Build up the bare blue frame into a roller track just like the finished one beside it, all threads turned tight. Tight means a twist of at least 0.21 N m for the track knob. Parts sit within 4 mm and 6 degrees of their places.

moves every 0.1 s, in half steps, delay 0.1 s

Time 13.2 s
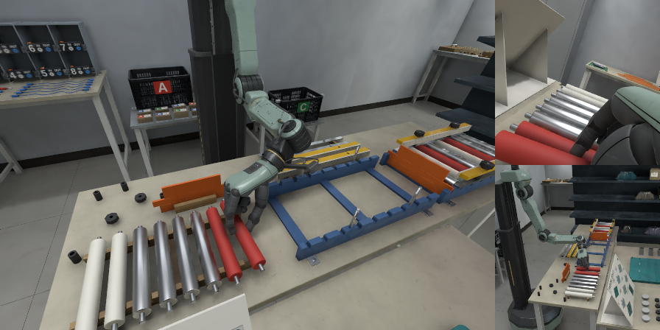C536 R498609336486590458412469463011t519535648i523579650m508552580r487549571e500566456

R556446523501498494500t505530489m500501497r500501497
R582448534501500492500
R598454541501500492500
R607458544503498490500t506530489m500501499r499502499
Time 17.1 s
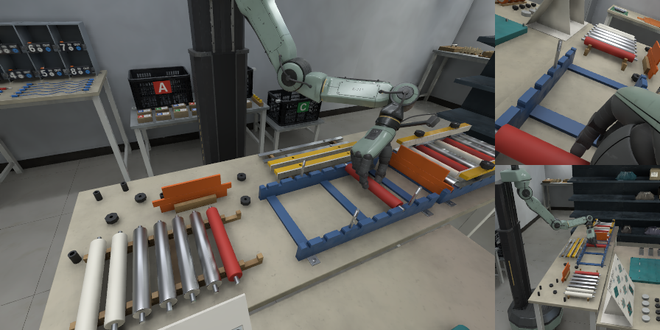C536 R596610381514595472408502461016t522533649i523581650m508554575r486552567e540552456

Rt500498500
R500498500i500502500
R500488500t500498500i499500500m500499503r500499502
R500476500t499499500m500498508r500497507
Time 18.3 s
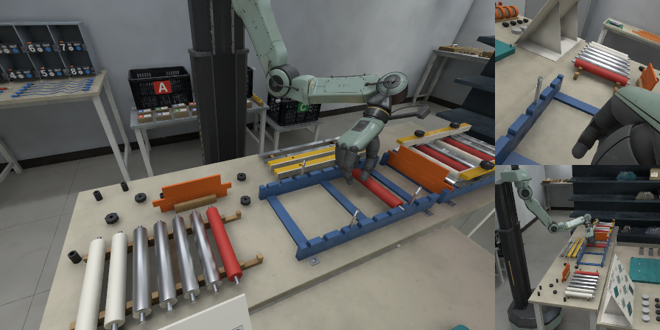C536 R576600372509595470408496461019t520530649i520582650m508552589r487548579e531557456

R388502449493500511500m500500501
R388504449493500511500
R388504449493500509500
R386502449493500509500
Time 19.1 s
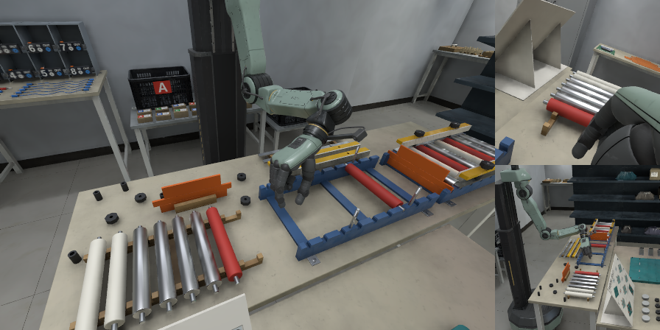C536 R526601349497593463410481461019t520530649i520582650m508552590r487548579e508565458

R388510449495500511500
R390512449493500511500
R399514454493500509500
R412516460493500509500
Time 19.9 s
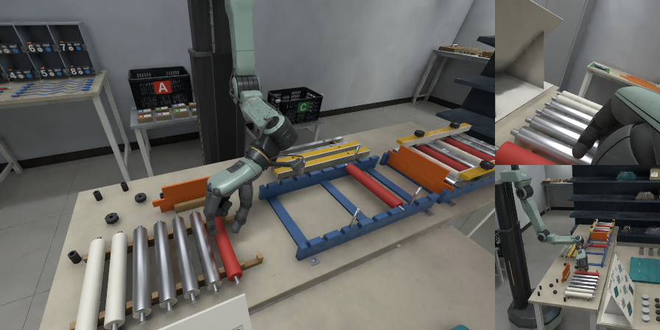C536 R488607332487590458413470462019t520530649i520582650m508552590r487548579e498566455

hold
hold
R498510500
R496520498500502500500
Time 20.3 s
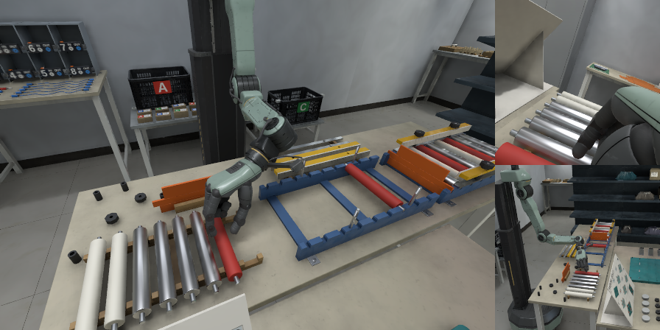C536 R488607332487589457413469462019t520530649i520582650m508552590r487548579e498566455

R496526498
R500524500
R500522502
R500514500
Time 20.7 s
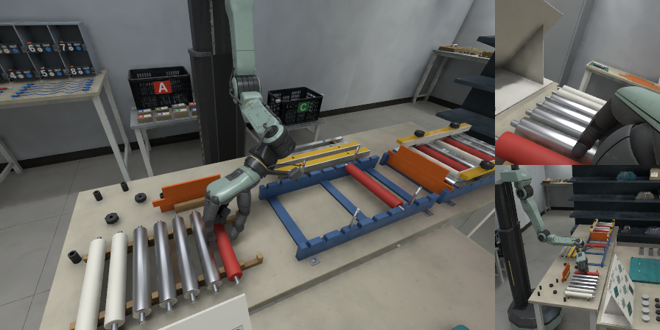C536 R488612332487589457412469463019t520530649i520582650m508552590r487548579e498566454

R500506500
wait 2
R500500500
Rt500502500i500499500
Rt500505500i500496500
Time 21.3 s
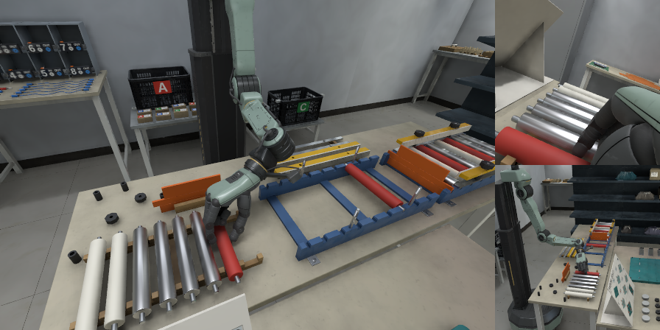C536 R488614332487589457412469463019t520530649i520582650m508552590r487548579e498566454

Rt500505500
Rt500505500i500496500
Rt500506499i500495499m500500499
Rt501517495i502484495m500500497r500500497
Rt502527490i504473490m500500496r500500496
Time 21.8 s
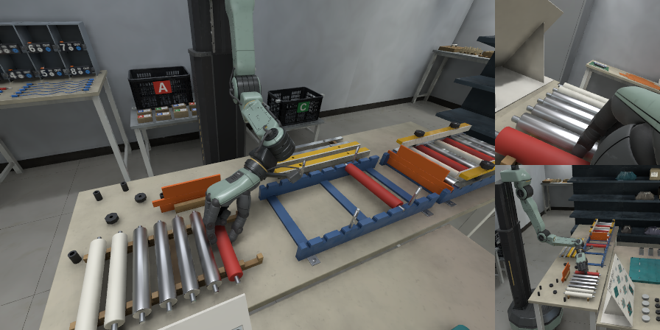C536 R488614332487589457412469463014t520534649i520580650m508552589r487548579e498566454

Rt503529489i505471489m500500496
Rt503530490i505471490m500500496r500500497
R500492500t503529490m500500496r500500497
R500484500m500500496r500500497
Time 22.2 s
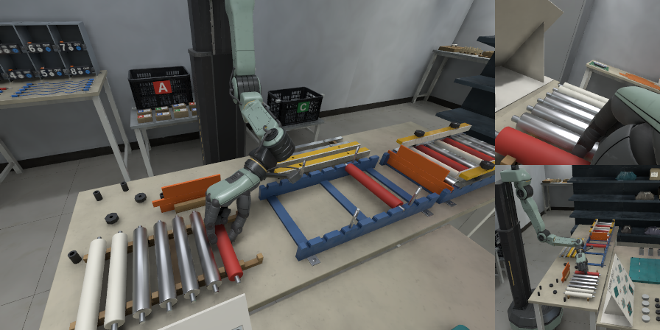C536 R488614332487589457412469463012t520535648i520579650m508553584r487549575e498566454

R500474500m500500496r500501497
R504468502m500500496r500501497
R523458512500500498500
R548452521501500494500m500501497r500501497
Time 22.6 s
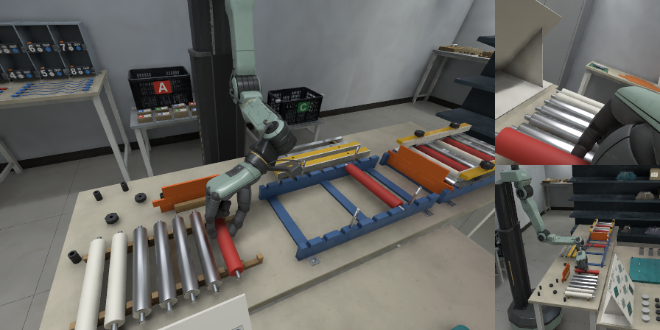C536 R489608332487589457412469463012t520535648i520579650m508553579r487550571e498566454

R576452533503500492500
R599456542505500489500
R609460549507500487500m500501499r499502499
R611462549507500487500
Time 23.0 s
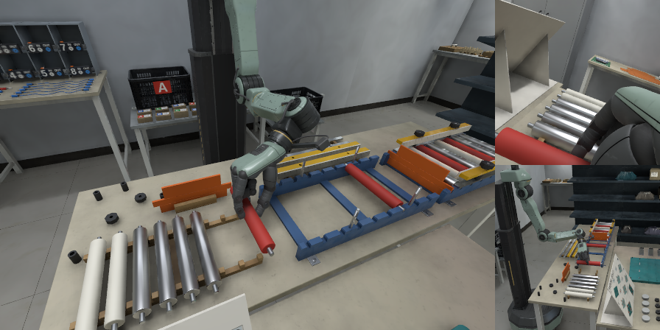C536 R507598340493591459410476462012t520535648i520579650m508554577r487550568e501566457

R614464551505500487500
R614466551505500487500
R614466551505498487500
R612468551505498487500
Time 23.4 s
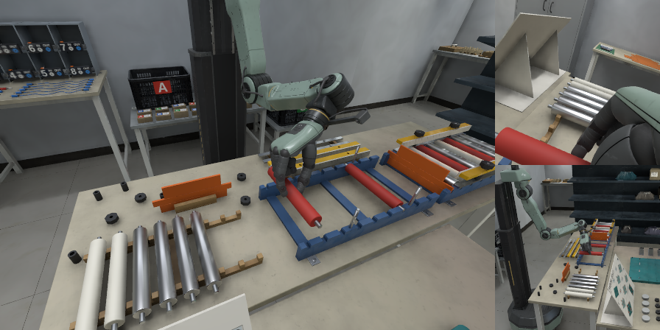C536 R531590352501592462409485462013t520535648i520579650m508555576r486552568e508565457

R607474550505498487500
R599484546505500489500
R580502538505500489500
R557524529507500489500
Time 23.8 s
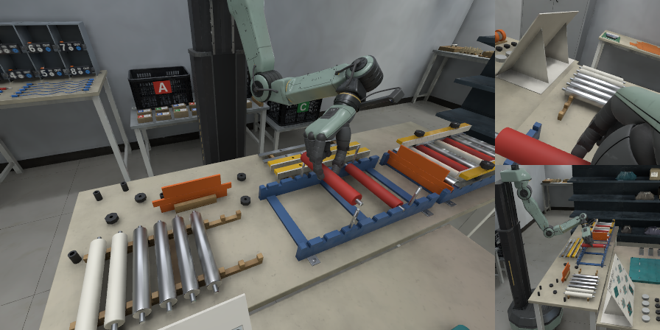C536 R554586362509593464408494461013t520535648i520579650m508555576r486552568e517563457

R532552515507500491500
R513570507507500493500
R502566502
R498548500
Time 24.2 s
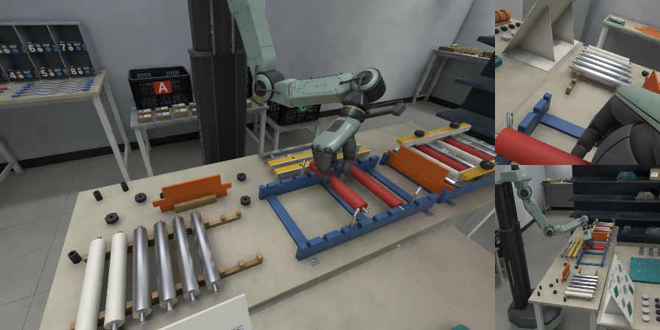C536 R560598365514594469408501461013t520535648i520579650m508555576r486552568e519562458

R498524502
R498508502500500498500
hold
R500498500
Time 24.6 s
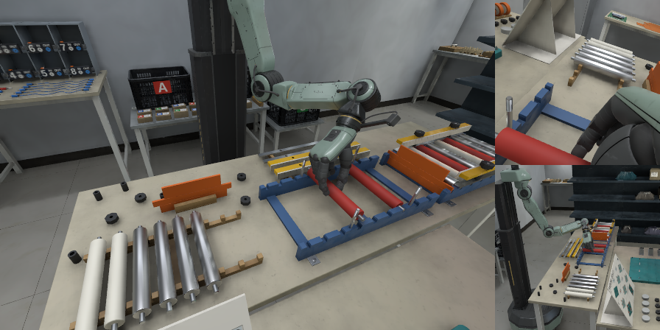C536 R560603365515594469408501461013t520535648i520579650m508555576r486552568e518563459

hold
hold
R500508500502500500500
R498518500502502500500
R498520500
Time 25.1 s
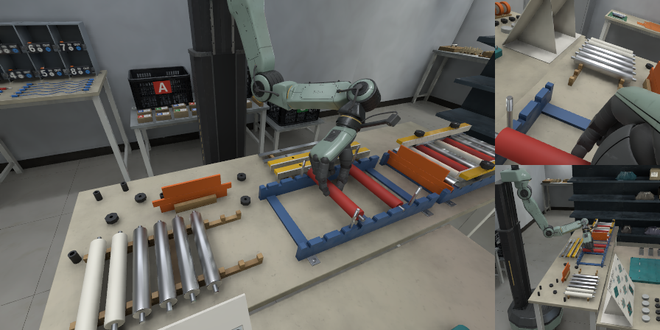C536 R560604365515594469408502461013t520535648i520579650m508555576r486552568e518563458

R500518500
R500518500
R500516500
hold
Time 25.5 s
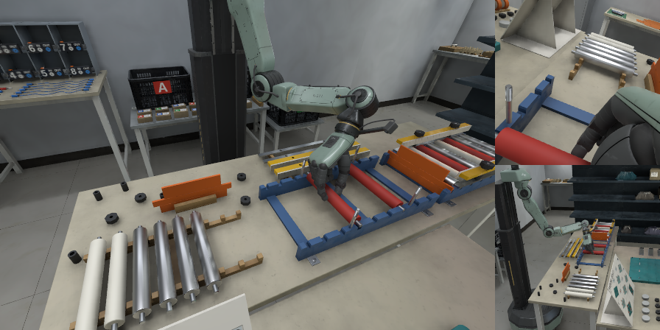C536 R560608365515594470408502462013t520535648i520579650m508555576r486552568e517563458

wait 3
R500500500t503522493i504478493
Rt501508498i501492498
Rt500499500i499500500
Ri500501500
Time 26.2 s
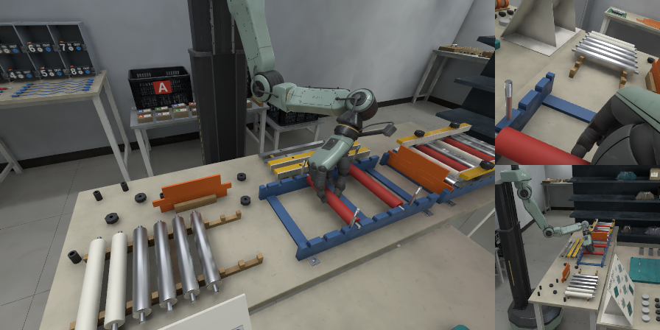C536 R560610365515594469408502462013t520534649i521579650m508555576r486552568e517563458

Rt500499500i500501500
hold
Rt500498500i500502500
hold
hold
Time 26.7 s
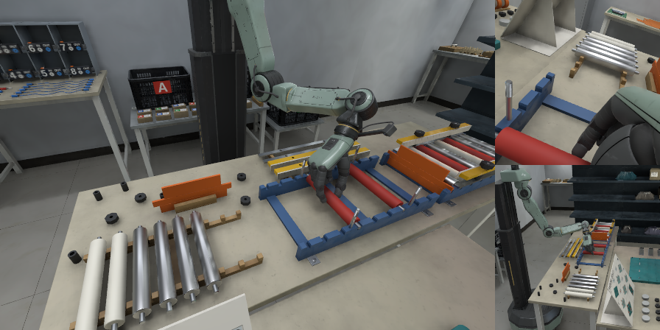C536 R560609365515594469408502462017t520532649i520582650m508555576r486552568e517563458

Rt500498500m500499504r500498504
R498498500i500499500m500500507r500499506
R498488500m500500507r500499506
R500476500m500501505r501499506
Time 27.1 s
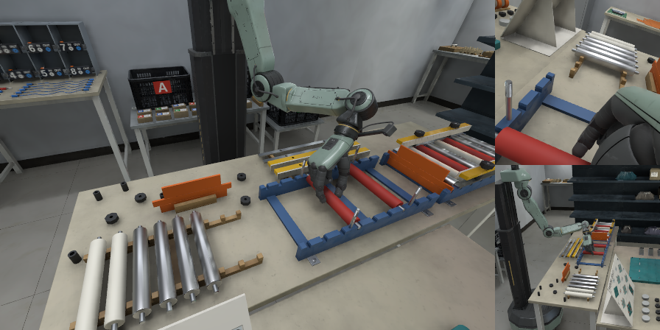C536 R560609365515594470408502462019t519530649i520583650m508554580r486551571e517563459

R500466500m500500503r501498505
R496460498m500500503r501498505
R475466488498500502500r500499503
R449476477497500506500m500500502
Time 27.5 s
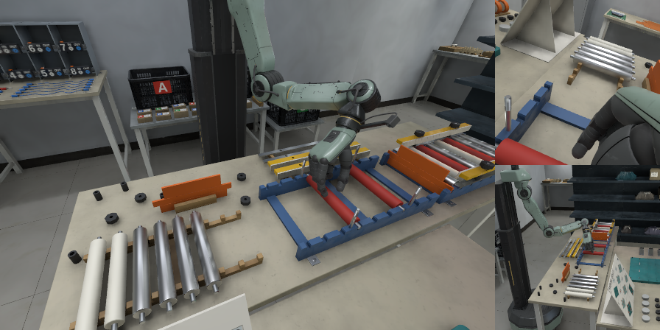C536 R560602365515594469408502462019t519530649i520582650m508554585r487549578e518563458

R420490464497500510500m500500502
R399498452495500513500
R388502449495500513500m500499502
R386504449493500513500
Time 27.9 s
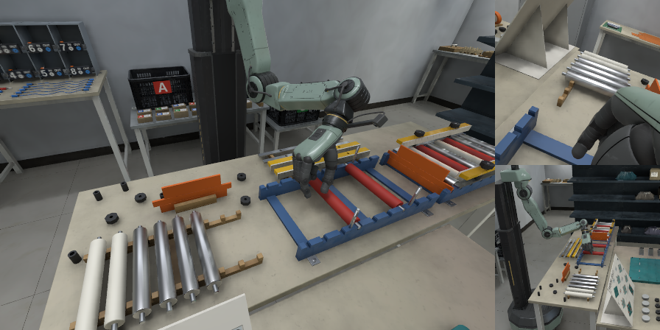C536 R543599357509594467408495461019t519530649i520582650m508554587r487549579e512564458

R386504449493500513500
R388504449493500513500m500499501
R388504449493500513500
R386506449493500513500
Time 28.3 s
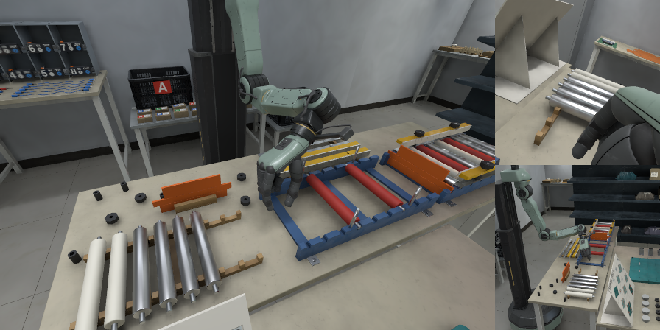C536 R518600346501593464409486461019t519530649i520582650m508553589r487549579e504566457

R388510449493500513500
R390512449493500513500
R399514452493500511500
R411518459493500511500
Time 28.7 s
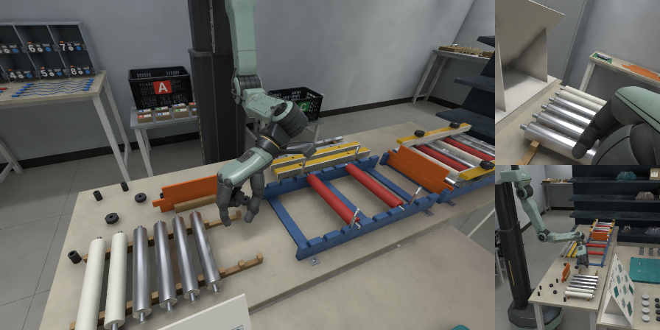C536 R493602335492592461411476462018t519530649i520582650m508552589r487549579e498566455

R435520472495500509500
R460520482497500506500
R483512492
R496504498
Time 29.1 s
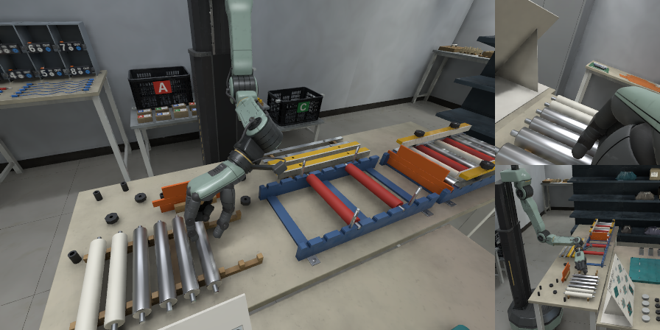C536 R478606328487590458412470462018t519530649i520582650m508552589r487549579e495565452

R500500500498500500500
hold
R506500501
R529496513500500498500
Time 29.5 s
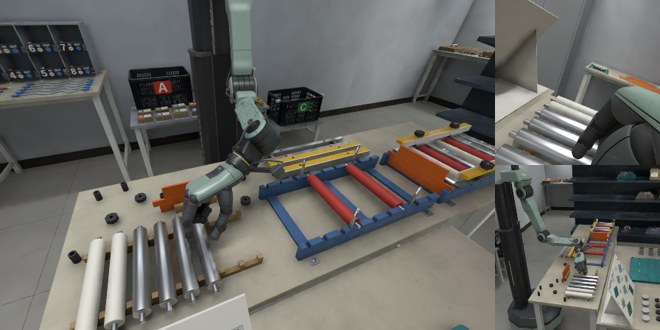C536 R478607327487589457413469462018t519530649i520582650m508552589r487549579e495565452

R557490525502500496500
R582488538503500494500
R601488548505500489500
R612488551507500487500
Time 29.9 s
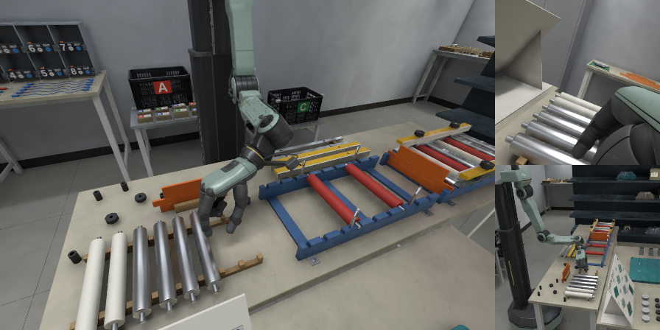C536 R489605332490590458412472462018t519530649i520582650m508552589r487549579e497566455

R614488551507500487500
R611490549507500487500
R611490549507500487500
R612488551509500485500
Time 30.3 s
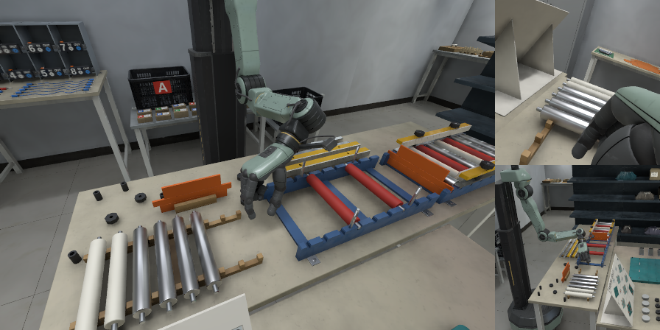C536 R513602344497592461410481462018t519530649i520582650m508552589r487549579e503566458

R612488551509500485500
R614490551507500485500
R611494549507500487500
R603500546509500487500
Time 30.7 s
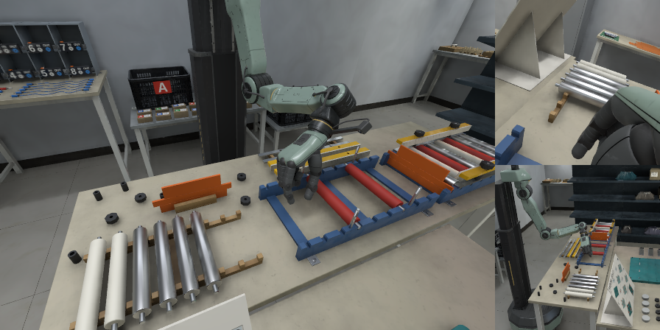C536 R538600355507593465408492462018t519530649i520582650m508552589r487549579e510565459

R591506541507500487500
R565512530505500491500
R542514518504500496500
R521508508
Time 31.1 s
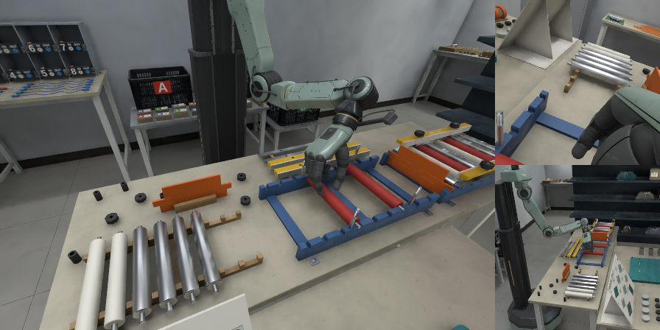C536 R557601364513594468408500462018t519530649i520582650m508552589r487549579e517563458

R506504503502500498500
hold
hold
R500514500
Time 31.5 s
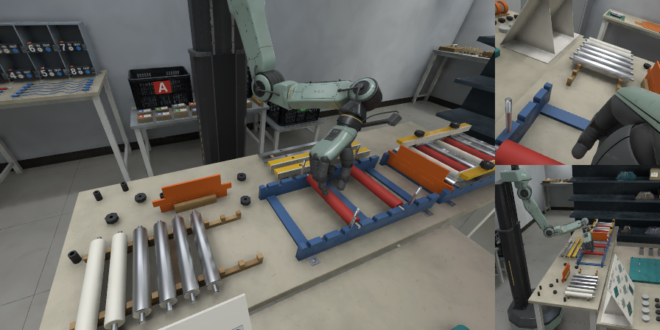C536 R560602365514594469407502462018t519530649i520582650m508552589r487549579e518563458

R500530500
R498528500
R498518500
R500512500
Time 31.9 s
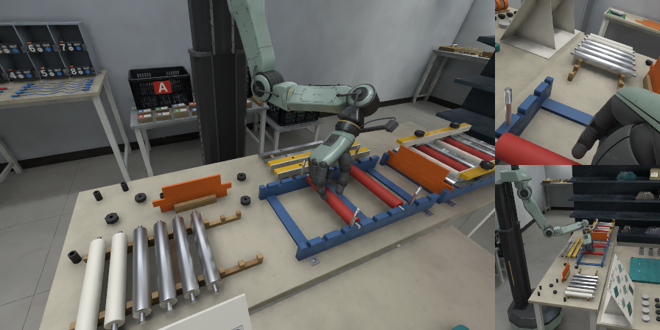C536 R560607365514594470408502462018t519530649i520582650m508552589r487549579e518563458

R500510500
R500506500
hold
hold
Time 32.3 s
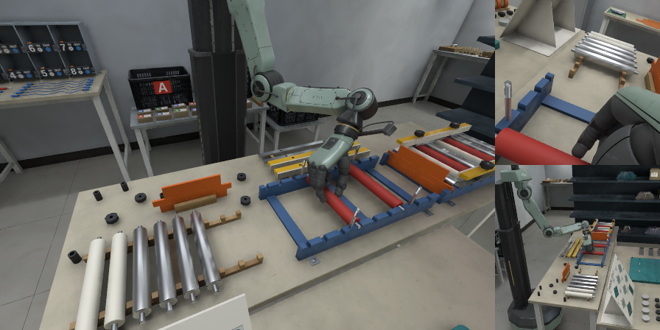C536 R560609365514594470408502462018t519530649i520582650m508552589r487549579e517563458

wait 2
Rt500502500i500498500
Rt500505500i500495500
Ri500495500
Rt500504500i500499500
Rt500505499i501493498
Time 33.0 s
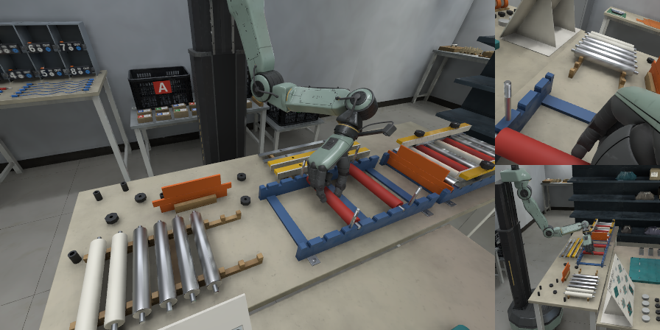C536 R560609365515594469408502462015t520532649i520580651m508552589r487549579e517563459

Rt502516496i503482495m500500497r500500497
Rt503527491i505472490m500499496r500500496
Rt503529490i505470489
Rt503530490i505470489m500500496r500500497
Rt502529490m500500496r500500497
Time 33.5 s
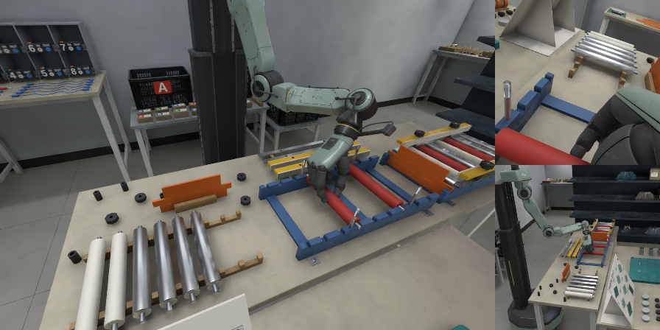C536 R560609365514594470407502462011t520535648i522578650m508551586r487549576e517563459

Rm500500496r500500497
R502500498i501470488m500500496r500501497
R504500496m500500496r500501497
hold
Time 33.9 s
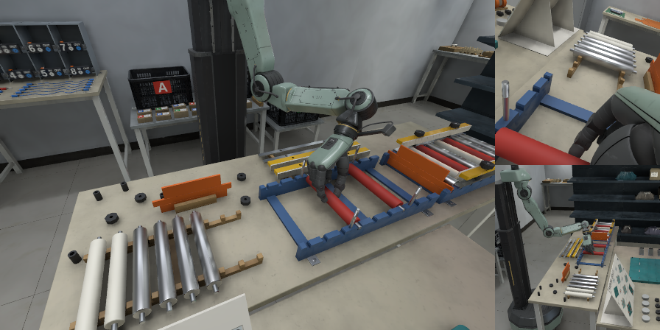C536 R560609365514594469407502463011t521535649i522578650m508552580r487549572e517563459

Rt504529490m500501497r500501497
hold
R500502502
R498502504m500502499r500502498
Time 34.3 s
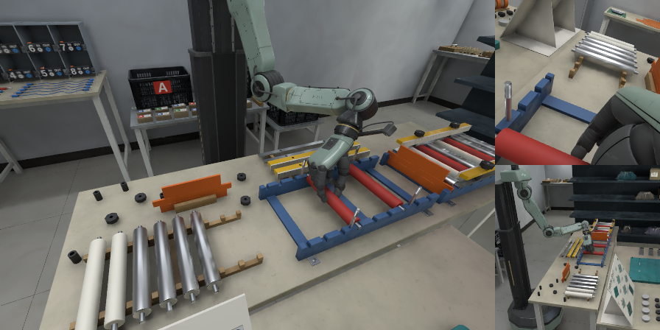C536 R560609365515594469408502462012t520534649i520578650m508553577r487550569e518563458

hold
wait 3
Rt502515496i503485496
Rt499500500i500499500
Rt500499500i500501500
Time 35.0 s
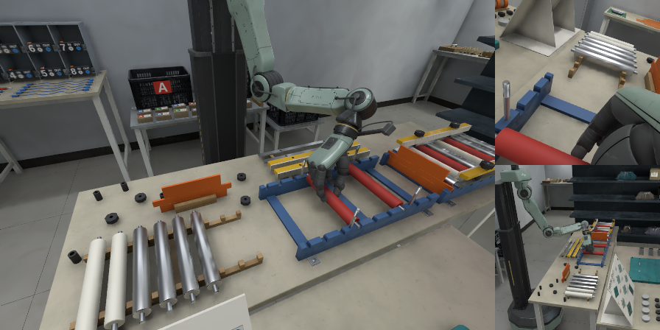C536 R560609366515594469408502462013t520534649i521578650m508554576r487552567e517563459

hold
Rt500499500i500500499
Ri500501500
Rt500497500i499503500
hold
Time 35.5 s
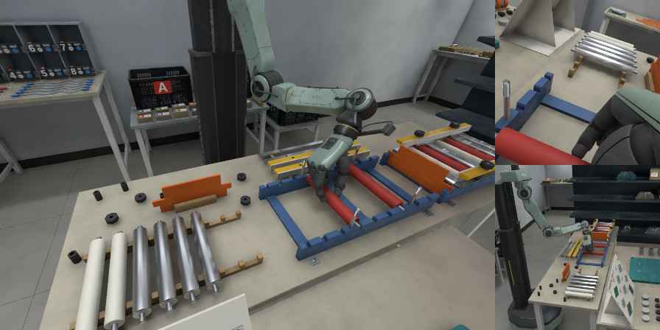C536 R560609366515594470408502462017t520532649i520581650m508554576r487552567e517563459

R500494500
R500482500i500499500m500499505r500498505
R500470500i500499500m500500507r500496508
R500460500m500500507r500497509
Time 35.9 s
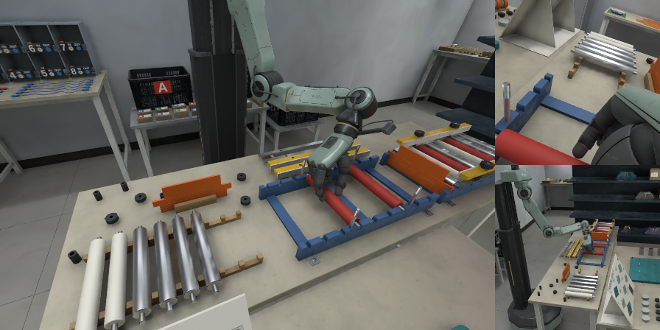C536 R560608366515594469408502462020t519529649i520583650m508554577r487552568e517563459

R487462493m500500504r500499507
R464472481498500504500m499500503r500500505
R433484468497500508500m499500503
R407494457495498511500
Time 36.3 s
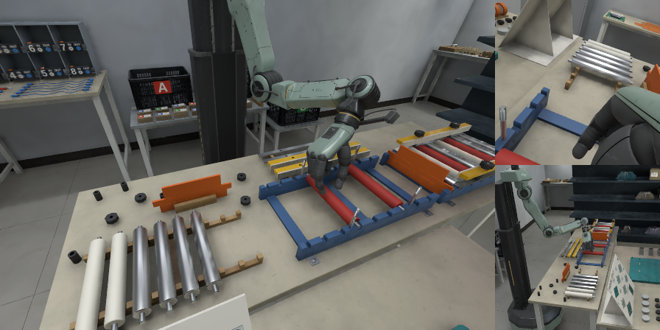C536 R556600364513594469408501462020t519529649i520582650m508554584r487549578e516563458

R390500449493500513500m500500503
R386502449493500513500
R388502449493500513500m500500502
R388504449493500513500m500500502
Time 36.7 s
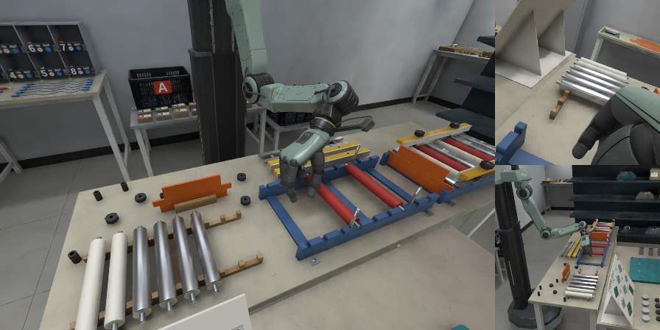C536 R534600353506594466408492461020t519529649i520582650m508553587r487549579e508565458

R388506449493500513500m500499502
R386506447493500513500
R386508447493500513500
R388510449493500513500
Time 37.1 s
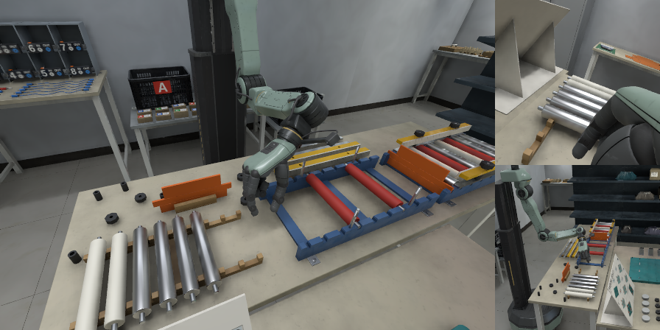C536 R509601342498593462410482461019t519529649i520582650m508552589r487549579e502566457

R395512452493500513500
R405516455493500513500
R424520463495500511500
R447522475495500507500
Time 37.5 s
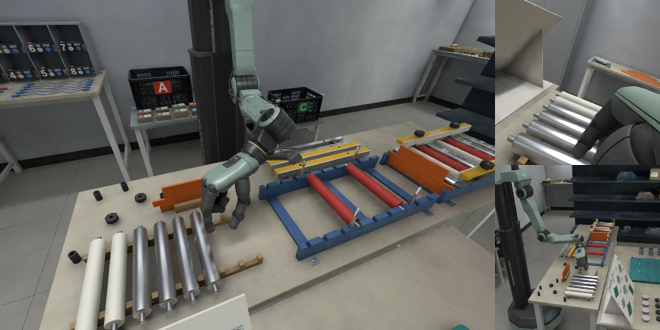C536 R485603331490591459412473462019t519529649i520582650m508552590r487549579e496565453

R473516487
R489508495498500502500
hold
hold
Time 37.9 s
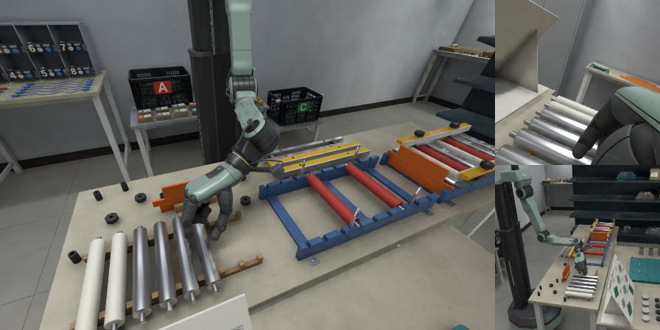C536 R477607327487589457413469462019t519529649i520582650m508552590r487549579e495565452

R502510502
R500518504500502500500
R500524502
R502524500
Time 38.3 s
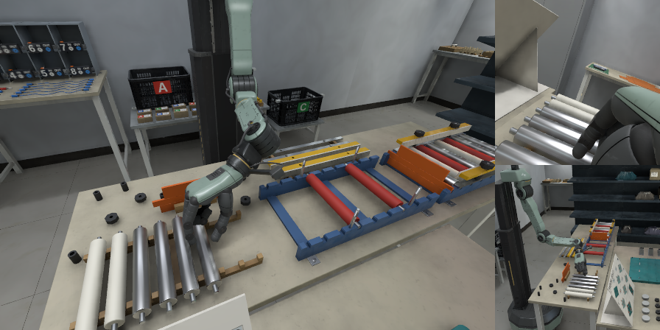C536 R477609328487589457413469463019t519529649i520582650m508552590r487549579e495565452

R502522500
R500514500
R500508500
hold
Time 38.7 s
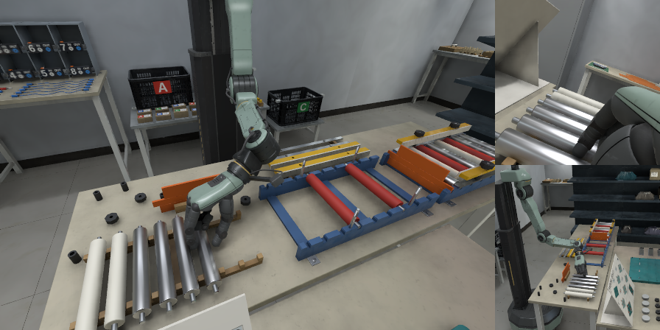C536 R478613327487589457412469463019t519529649i520583650m508552590r487549579e495565451

R500500500
hold
hold
hold
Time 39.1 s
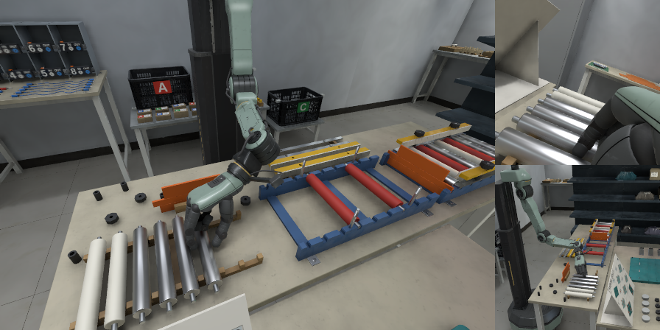C536 R478613327487589457412469463019t519529649i520583650m508552590r487549579e495565451

hold
R498500500
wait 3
Rt500504500i500496500
Rt500505500i501495500
Rt500505500i501494500
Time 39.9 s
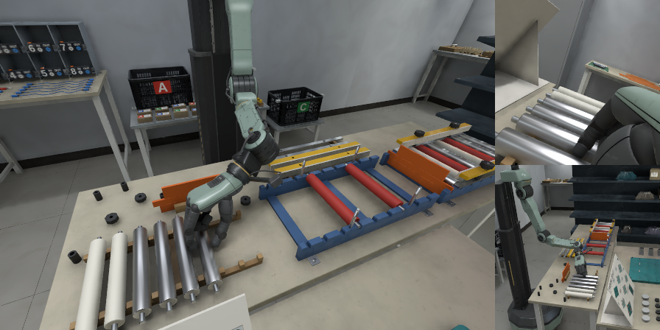C536 R477614327487589457412469463018t519530649i520582650m508552590r487549579e495565451

Rt500501500i500498500
Rt501511497i502488497m500500498r500500499
Rt502523493i503477492m500500496r500500496
Rt503530489i505470488
Ri505471489m500500496r500500496
